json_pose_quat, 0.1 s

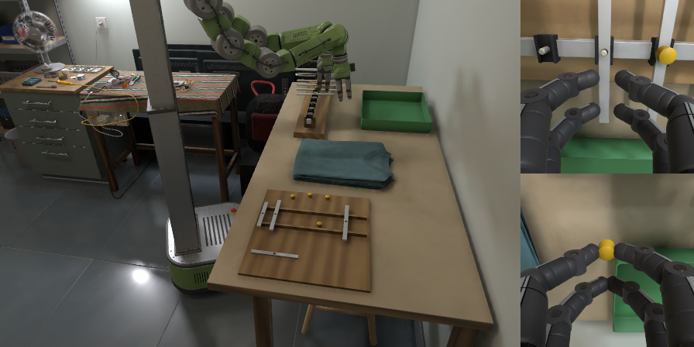R 637 -130 163, 17 -7 -98, 38 92 0, 11, tips 18 -14 146, 18 13 146, -18 5 147, -18 -6 146. L 614 76 127, -2 0 -100, 40 92 -1, 13, tips 18 14 146, 18 -15 146, -18 -14 146, -18 15 146. Base. Camera -2 -1631 827, 14 83 -54, 98 -20 -4
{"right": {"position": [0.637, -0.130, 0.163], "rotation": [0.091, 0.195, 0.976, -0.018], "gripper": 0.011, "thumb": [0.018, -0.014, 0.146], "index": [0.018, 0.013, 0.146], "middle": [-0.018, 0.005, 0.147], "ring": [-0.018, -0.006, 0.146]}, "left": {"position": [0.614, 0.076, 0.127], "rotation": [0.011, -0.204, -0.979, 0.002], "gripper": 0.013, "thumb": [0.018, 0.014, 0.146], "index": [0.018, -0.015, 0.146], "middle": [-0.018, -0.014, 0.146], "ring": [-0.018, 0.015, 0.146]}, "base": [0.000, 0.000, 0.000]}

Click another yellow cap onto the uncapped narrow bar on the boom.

{"right": {"position": [0.630, -0.092, 0.159], "gripper": 0.000, "thumb": [0.018, -0.003, 0.141], "index": [0.018, -0.001, 0.139], "middle": [-0.018, -0.012, 0.138], "ring": [-0.018, 0.011, 0.137]}, "left": {"position": [0.600, 0.127, 0.141], "rotation": [0.010, -0.096, -0.995, -0.002], "gripper": 0.016, "thumb": [0.018, 0.015, 0.146], "index": [0.018, -0.016, 0.146], "middle": [-0.018, -0.016, 0.146], "ring": [-0.018, 0.016, 0.146]}}
